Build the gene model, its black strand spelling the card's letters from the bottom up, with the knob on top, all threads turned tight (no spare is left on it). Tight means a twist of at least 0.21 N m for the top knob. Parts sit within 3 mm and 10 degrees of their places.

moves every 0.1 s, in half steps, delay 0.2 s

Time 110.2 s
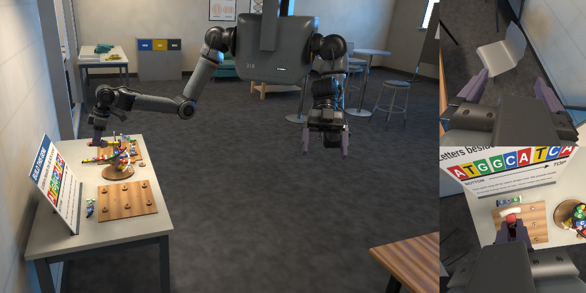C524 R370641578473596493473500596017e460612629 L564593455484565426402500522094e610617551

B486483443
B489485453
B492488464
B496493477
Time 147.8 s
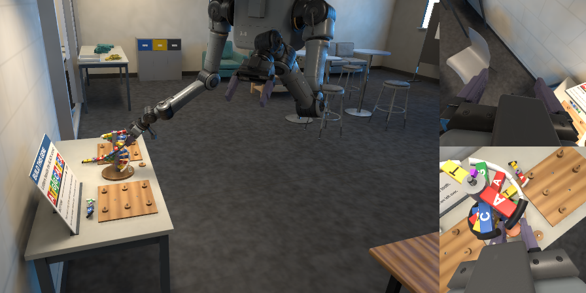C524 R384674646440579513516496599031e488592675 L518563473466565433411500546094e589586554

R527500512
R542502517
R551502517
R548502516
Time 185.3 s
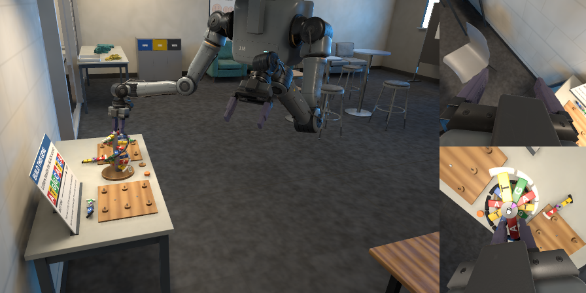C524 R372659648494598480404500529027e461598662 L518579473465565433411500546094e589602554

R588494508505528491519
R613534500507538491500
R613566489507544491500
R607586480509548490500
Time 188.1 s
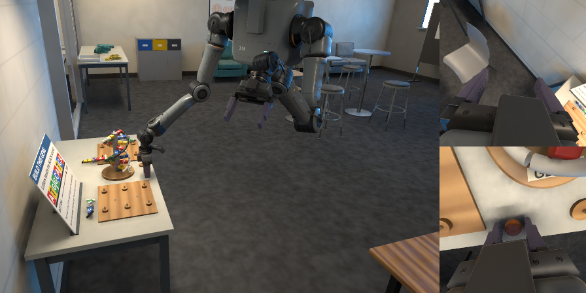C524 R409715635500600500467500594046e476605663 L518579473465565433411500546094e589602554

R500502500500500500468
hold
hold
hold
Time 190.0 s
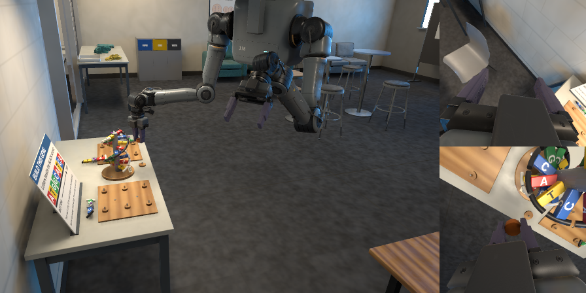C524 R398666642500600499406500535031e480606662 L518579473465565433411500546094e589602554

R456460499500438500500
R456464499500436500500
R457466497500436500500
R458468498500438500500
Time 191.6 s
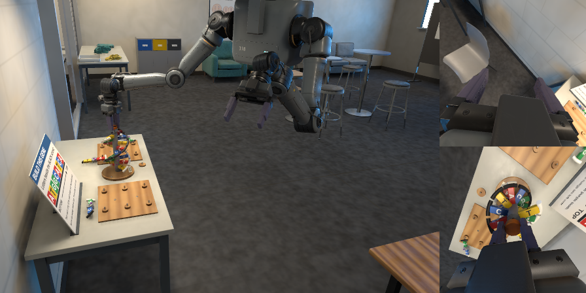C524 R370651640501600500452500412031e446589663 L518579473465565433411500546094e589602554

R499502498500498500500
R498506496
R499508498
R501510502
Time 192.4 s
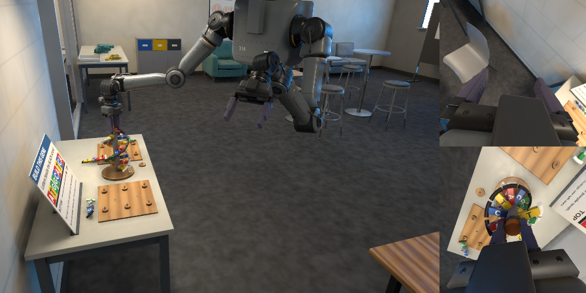C524 R370654640501600500453500412031e446588664 L518579473465565433411500546094e589602554

R500500500
hold
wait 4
R499500498498548501500
R499500498498598501500
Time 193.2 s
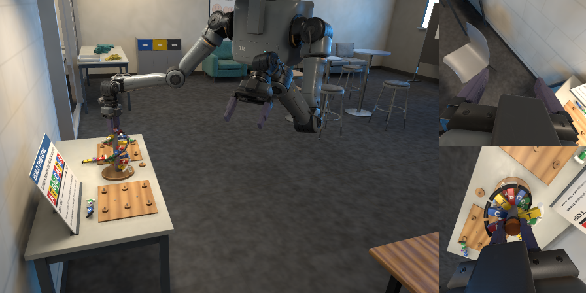C524 R370655640501600500453500412031e446588665 L518579473465565433411500546094e589602554

R499500498500614500500
R499500498500614500504
R499500498500614500500
R499500498500610500500
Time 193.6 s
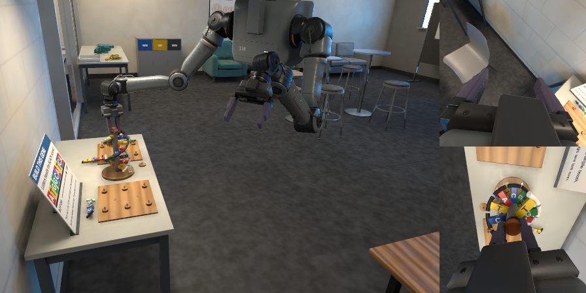C524 R370655640500600500412500452030e451592662 L518579473465565433411500546094e589602554

R499500498498584501500
R499500498498554501500
R499500498500540500500
R499500498500538500500
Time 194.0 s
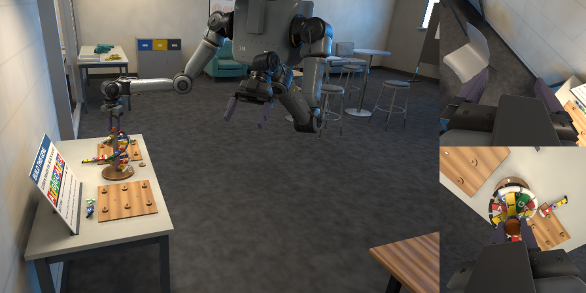C524 R370655640500600499405500531031e456595660 L518579473465565433411500546094e589602554

R499500498500538500500
R499500498500544500500
R499500498498572501500
R499500498498594501500
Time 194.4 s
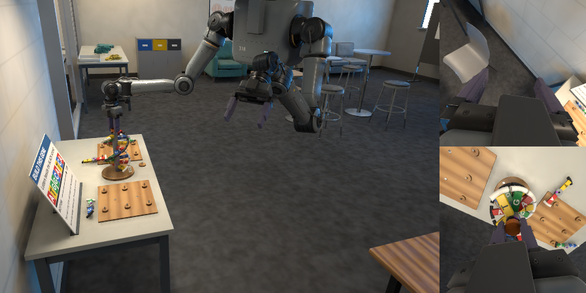C524 R370655640500600500416500554031e457596660 L518579473465565433411500546094e589602554

R499500498500580500500
R499500498499554498500
R499500498498540501500
R499500498498538501500
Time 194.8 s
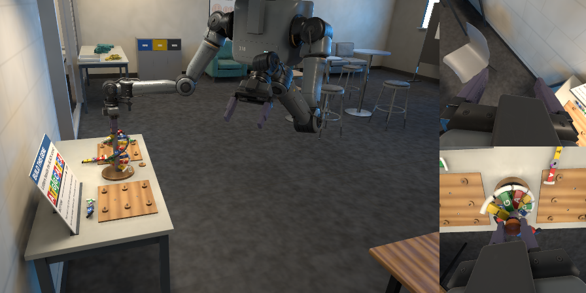C524 R370655640499600500463500593031e458597658 L518579473465565433411500546094e589602554

R499500498500538500500
R499500498500542500500
R499500498497570499500
R499502498497600499500
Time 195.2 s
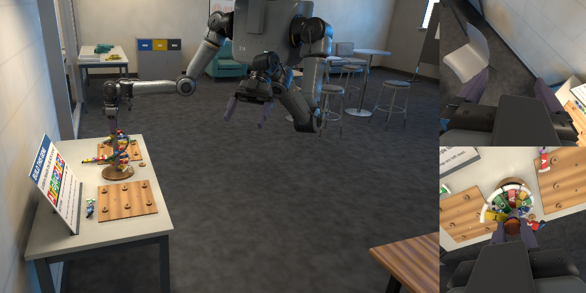C524 R370655640499600500492500600031e459597658 L518579473465565433411500546094e589602554

R499502498500612500500
R499502498498614501500
R499502498498614501500
R499502498500616500500
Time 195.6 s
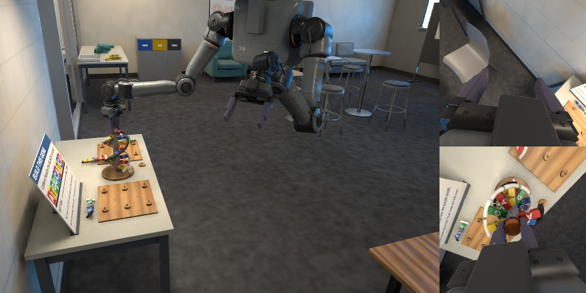C524 R370655640500600500553500585031e458596657 L518579473465565433411500546094e589602554

R499502498498616501500
R499502498498608501500
R499502498498582501500
R499502498498554501500
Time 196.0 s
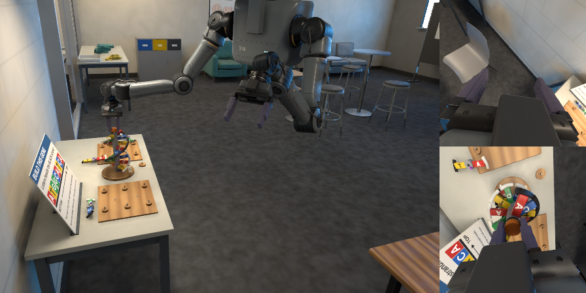C524 R370655640500600500600500504031e454592652 L518579473465565433411500546094e589602554

R499500498500540500500
R499500498500538500500
R499500498498538501500
R499502498498544501500
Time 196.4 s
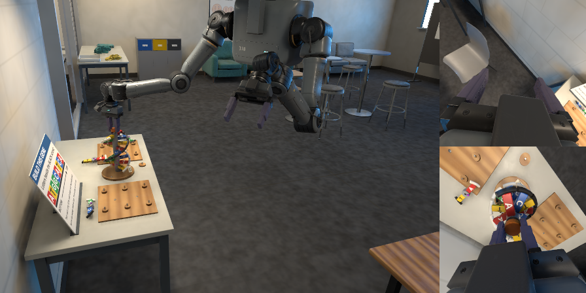C524 R370655640500600500593500463031e451590649 L518579473465565433411500546094e589602554

R499502498500570500500
R499502498500598500500
R499502498498612501500
R499502498498606501500
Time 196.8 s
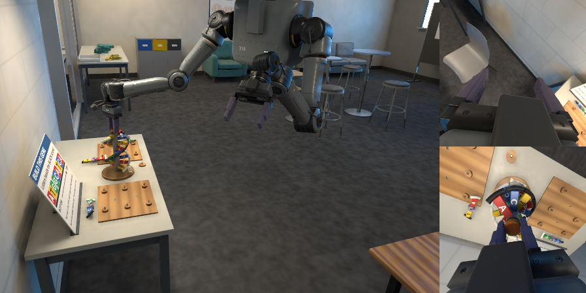C524 R370655640500600500566500425031e448586644 L518579473465565433411500546094e589602554

R499502498500566500500
hold
R499500498500504500500
hold
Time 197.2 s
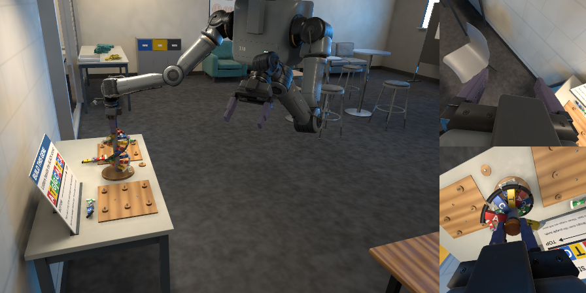C524 R370655640500600500511500401030e446581639 L518579473465565433411500546094e589602554

hold
R499502498499500498512
hold
R499500498498500501500
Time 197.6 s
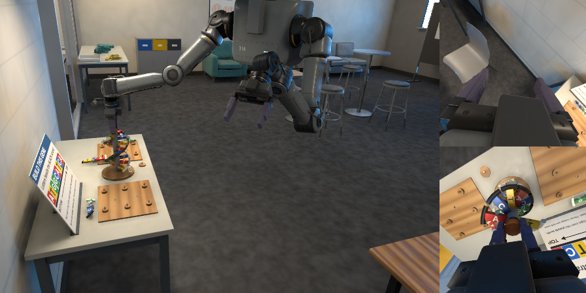C524 R370655640500600500510500401031e445581639 L518579473465565433411500546094e589602554

hold
hold
hold
hold
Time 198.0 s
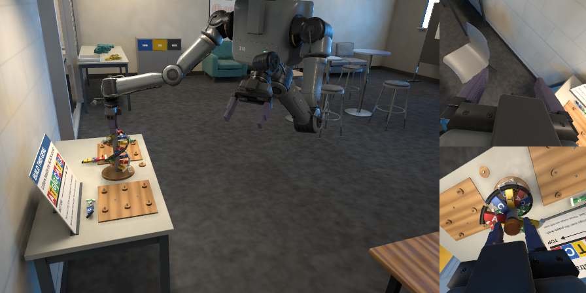C524 R369655639500600500510500401042e445581639 L518579473465565433411500546094e589602554

hold
R500502500500492500500
R500502500500452500500e512518517
R501500502500412500500
R503500501500394500500
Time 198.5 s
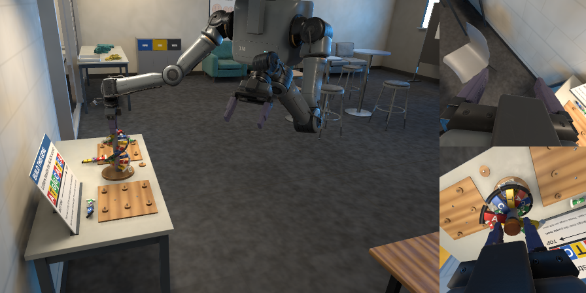C524 R369655639500600500517500402042e445581639 L518579473465565433411500546094e589602554

R500500500499392503500
R500500500498392501500
R500502500500392500500
R498500501500392500500
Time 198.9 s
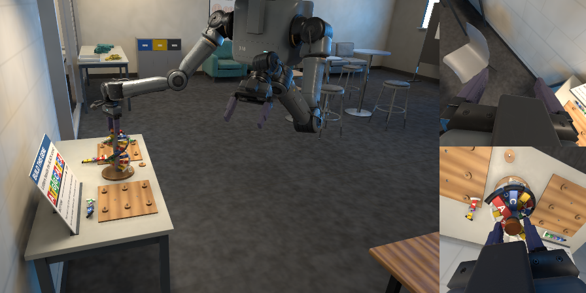C524 R370655639500600500583500444042e450588646 L518579473465565433411500546094e589602554

R500500500500392500500
R501500502498392501500
R500500500498392501500
R500500500498392501500
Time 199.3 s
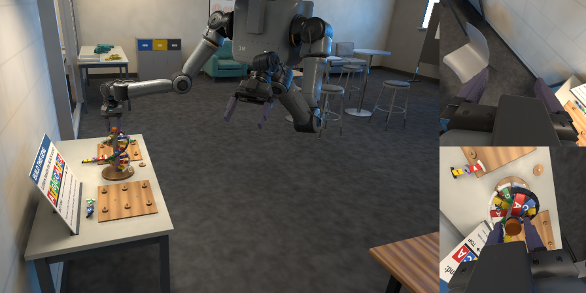C524 R370655640500600500594500534042e455593653 L518579473465565433411500546094e589602554

R500500500500392500500
R500500500500392500500
R500500500498392501500
R500500500498392501500
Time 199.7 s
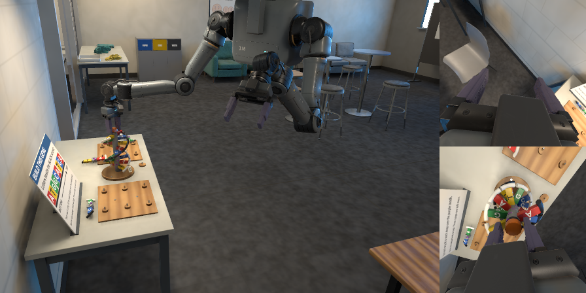C524 R370655640500600500537500593042e458596657 L518579473465565433411500546094e589602554

R500502500500392500500
R500500500500392500500
R500498500500392500500
R500500500500392500500
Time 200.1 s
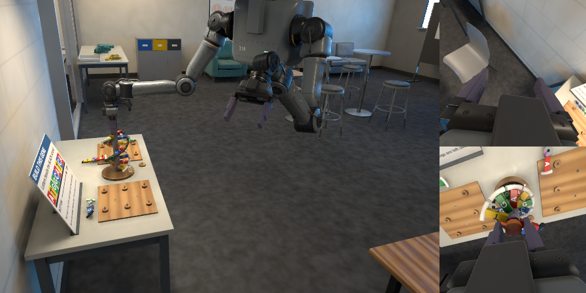C524 R370655639500600500456500590042e458596658 L518579473465565433411500546094e589602554

R500500500498392501500
R500500500498392501500
R500500500500392500500
R498500501500392500500
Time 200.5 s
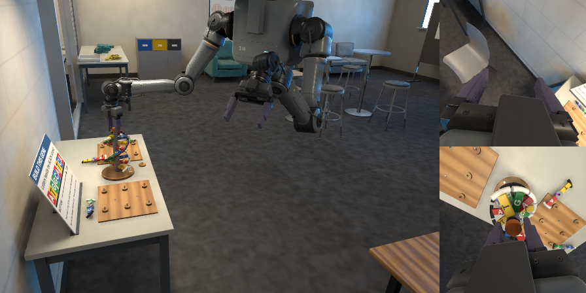C524 R370655640500600500404500527042e456596660 L518579473465565433411500546094e589602554

R498500501500392500500
R500500500500392500500
R499500498500392500500
R500500500500392500500
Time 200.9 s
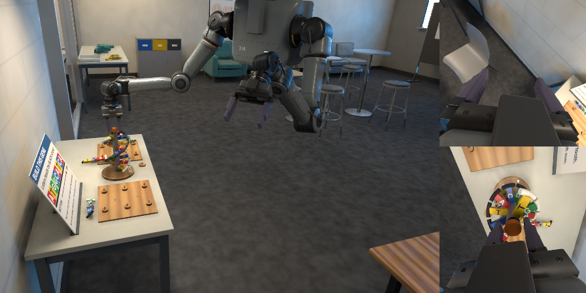C524 R370655640500600500415500447042e451592663 L518579473465565433411500546094e589602554

R500500500500392500500
R500498500500392500500
R500498500499392498500
R500500500499392498500
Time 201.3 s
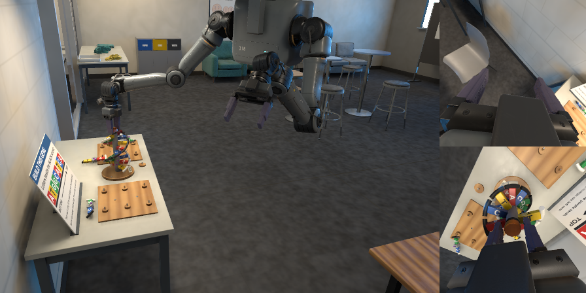C524 R370655639499600500473500404042e446588666 L518579473465565433411500546094e589602554

R500500500500392500484
R500500500500392500500e480478515
R500500500499400498500
R500500500499438498500
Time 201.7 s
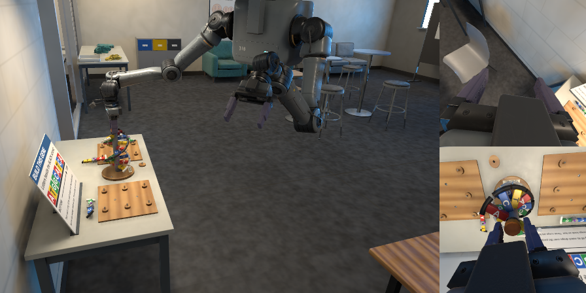C524 R370655640500600500562501421042e438580672 L518579473465565433411500546094e589602554

hold
hold
R502500499500500500491
hold
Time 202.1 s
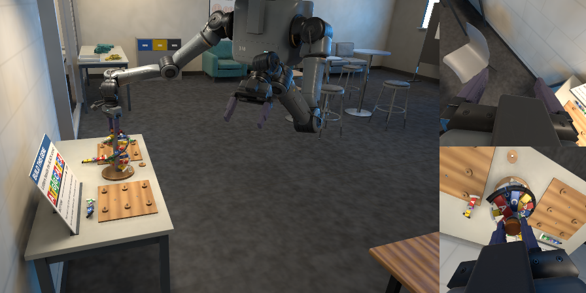C524 R370655640500600500581500441031e436578672 L518579473465565433411500546094e589602554

hold
R500500500500548500500
R500500500500596500500e519522488
R502500499500612500500
R502500499500608500500
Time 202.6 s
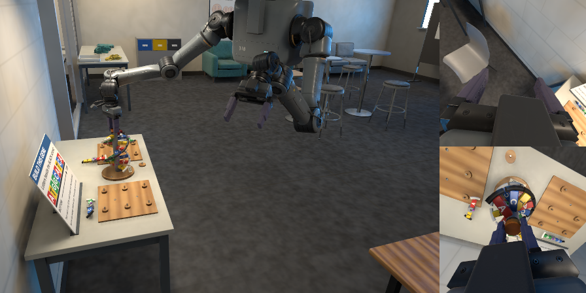C524 R369655640500600500572500430031e437579672 L518579473465565433411500546094e589602554

R502500499500582500500
R502500499500552500500e517518488
R502500499500540500500
R502500499500538500500
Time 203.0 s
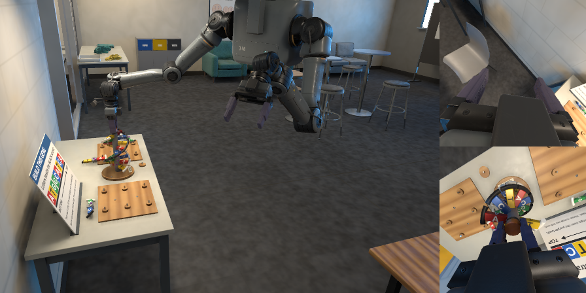C524 R369655640500600500500500400031e442585668 L518579473465565433411500546094e589602554

R501500497500536500500
R501500497500536500500
R501500497500538500500
R502500499500538500500
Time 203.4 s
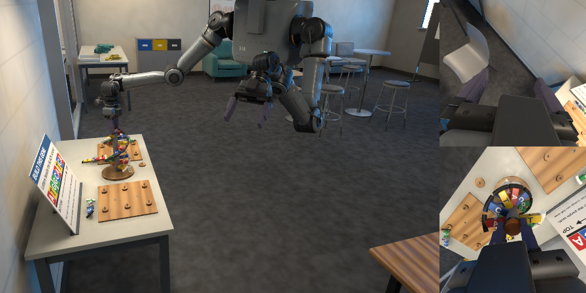C524 R369655640500600500471499404031e445587667 L518579473465565433411500546094e589602554

R501500497499538498500
R501500497499538498500
R501500497500538500500
R501500497500542500500
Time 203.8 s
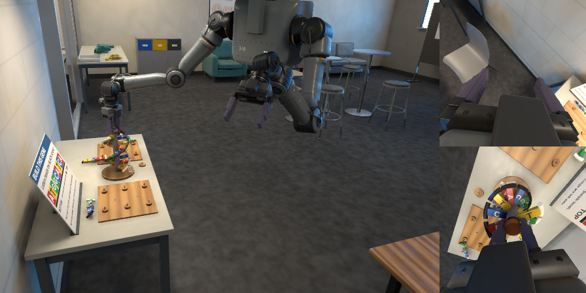C524 R369655640500600499445499417031e447589665 L518579473465565433411500546094e589602554

R501500497500568500500
R501502497499592498500
R501502497499578498500
R501500497499552498500
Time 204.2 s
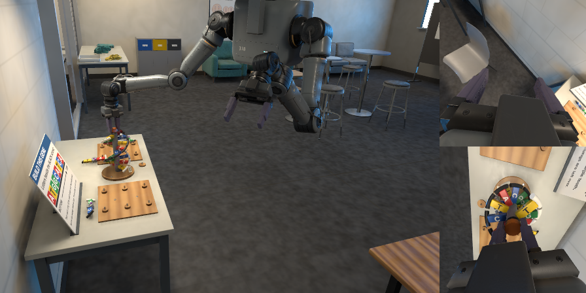C524 R370655640499600500414499448031e451592663 L518579473465565433411500546094e589602554

R501500497500540500500
R501500497500538500500
R501500497499538498500
R501500497499542498500
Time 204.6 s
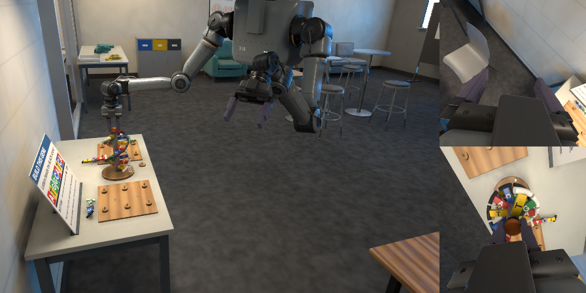C524 R370655640499600500401499484031e453594662 L518579473465565433411500546094e589602554

R501502497500568500500
R501502497500592500500
R501502497499578498500
R499500498497552499500
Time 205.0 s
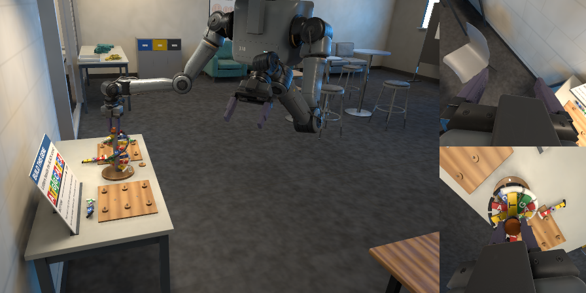C524 R370655640499600500405499532031e456595660 L518579473465565433411500546094e589602554

R499500498498540501500
R499500498500538500500
R499500498500538500500
R499500498500538500500
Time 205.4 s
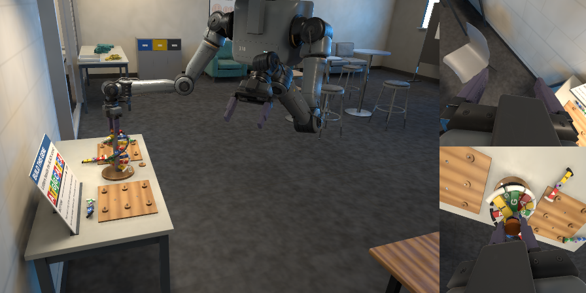C524 R370655640500600500426500567031e457596660 L518579473466565433411500546094e589602554

R499500498500536500500
R499500498498536501500
R499500498498538501500
R499500498500538500500
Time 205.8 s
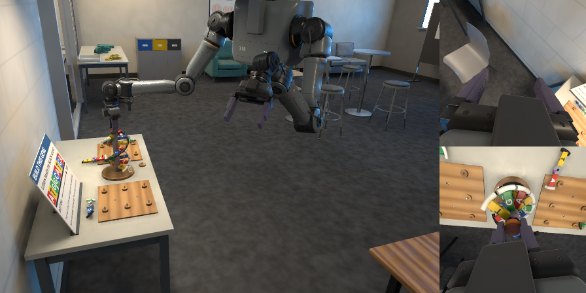C524 R370655640500600500448500585031e458597659 L518579473465565433411500546094e589602554

R499500498500536500500
R499500498498542501500
R499502498498570501500
R499502498500598500500
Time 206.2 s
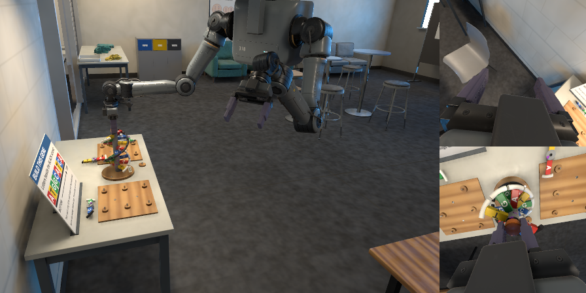C524 R370655640500600500475500597031e458597658 L518579473465565433411500546094e589602554

R499502498500610500500
R499502498498612501500
R499502498498612501500
R499502498498612501500
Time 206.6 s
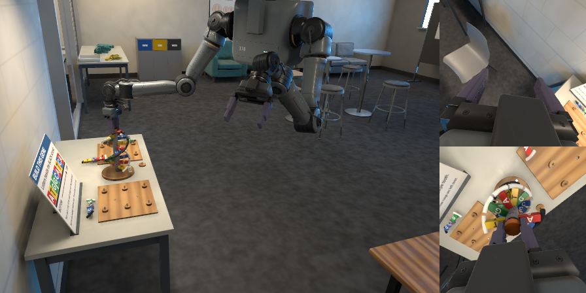C524 R370655640500600500537500593031e458596657 L518579473465565433411500546094e589602554

R499502498498612501500
R499502498498608501500
R500502500498580501500
R500502500500552500500
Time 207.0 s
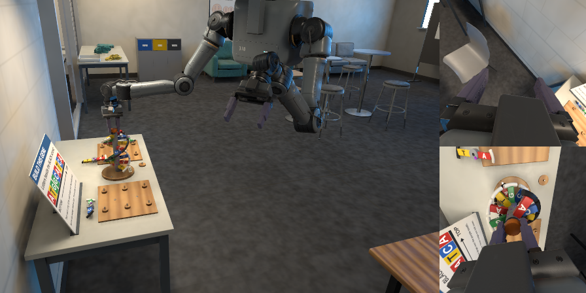C524 R370655640500600500597500523031e455594653 L518579473465565433411500546094e589602554

R500502500500540500500
R500502500500538500500
R500502500500538500500
R500502500500542500500
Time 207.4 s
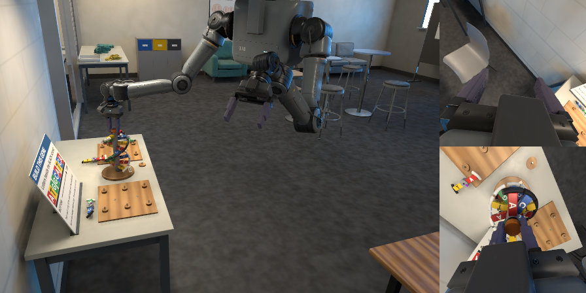C524 R370655640500600500598500482031e453592651 L518579473465565433411500546094e589602554

R500502500500568500500
R500502500498592501500
R500502500498578501500
R502502499500552500500
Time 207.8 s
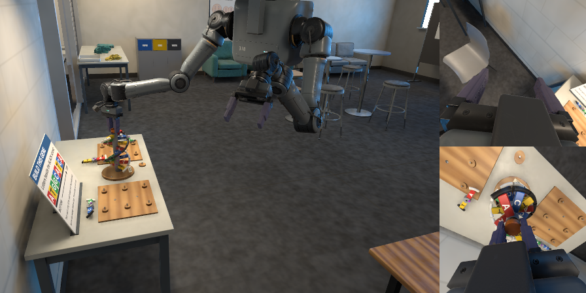C524 R370655640500600500581500441031e450588646 L518579473465565433411500546094e589602554

R502502499500540500500
R502502499500538500500
R502502499500536500500
R502502499500542500500
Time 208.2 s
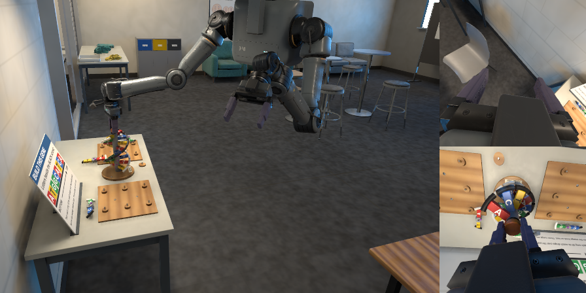C524 R369656640500600500550500413031e448585643 L518579473465565433411500546094e589602554

R502502499500570500500
R502502499499590498500
R502502499499562498500
hold
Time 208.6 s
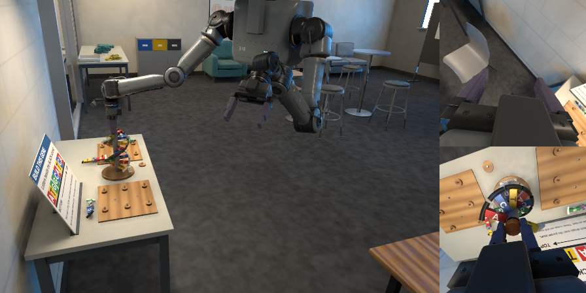C524 R369656640499600500517500401031e446583640 L518579473465565433411500546094e589602554

R501502497500502500500
hold
R502500499
hold
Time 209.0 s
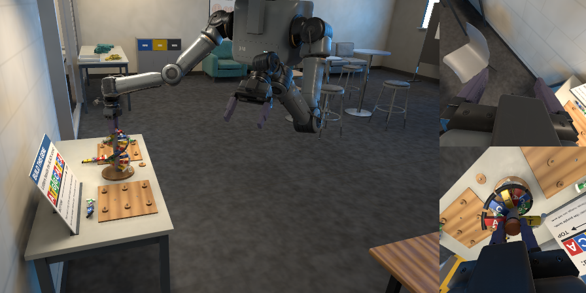C524 R369656640500600500489500401031e445580637 L518579473465565433411500546094e589602554

hold
hold
R502500499500500500511
hold
R501500497
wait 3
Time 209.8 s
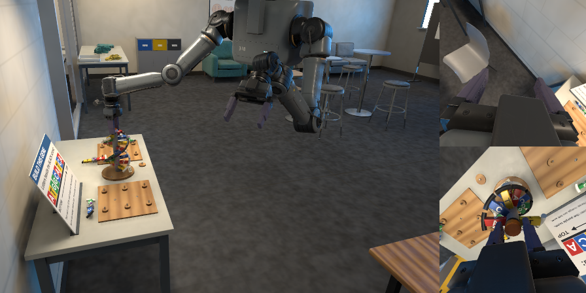C524 R370656639500600500489500401042e445580637 L518579473465565433411500546094e589602554

R498500501500496500500
R498500501500460500500
R500500500500416500500
R501502502500394500500
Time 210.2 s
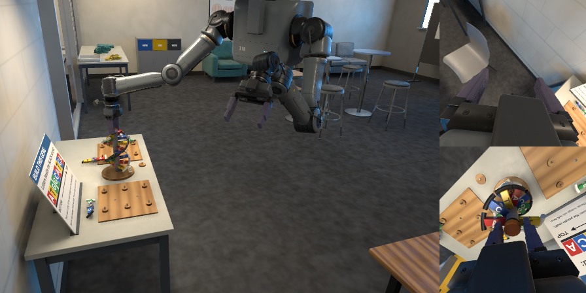C524 R370656639500600500490500401042e445580637 L518579473465565433411500546094e589602554

R501502502500388500500e521534534
R500500500500388500500
R502500499500388500500
R500500500498388501500
